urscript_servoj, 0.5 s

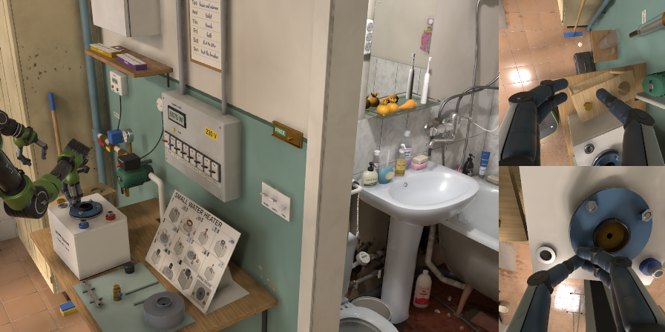R joints -33 24 76 34 -81 119, 523 137 238, 0 -1 -100, 7 -100 1, 0, tips 0 -5 142, 12 1 143, -12 5 145. L joints 33 6 111 37 -75 121, 548 440 322, 31 14 -94, 87 -44 22, 42, tips 0 30 146, 12 -28 146, -12 -29 147. Torso joints 841. Base. Camera -408 -1610 1207, 68 62 -40, 67 -74 1
servoj([-0.5738, 0.4267, 1.3268, 0.5974, -1.4129, 2.0850]) # right
rq_move(255) # right
set_thumb([0.000, -0.005, 0.142]) # right
set_index([0.012, 0.001, 0.143]) # right
set_middle([-0.012, 0.005, 0.145]) # right
servoj([0.5728, 0.1068, 1.9364, 0.6420, -1.3140, 2.1058]) # left
rq_move(171) # left
set_thumb([0.000, 0.030, 0.146]) # left
set_index([0.012, -0.028, 0.146]) # left
set_middle([-0.012, -0.029, 0.147]) # left
set_torso([0.841])
set_base([0.000, 0.000, 0.0000])

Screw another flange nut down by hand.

servoj([-0.6452, 0.3279, 1.4733, 0.1821, -1.1221, 2.8654]) # right
set_thumb([0.000, -0.010, 0.144]) # right
set_index([0.012, 0.010, 0.146]) # right
set_middle([-0.012, 0.010, 0.145]) # right
servoj([0.5713, 0.1084, 1.9352, 0.6405, -1.3138, 2.1068]) # left
rq_move(170) # left
set_thumb([0.000, 0.030, 0.145]) # left
set_index([0.012, -0.029, 0.146]) # left
set_base([0.000, 0.000, -0.0005])
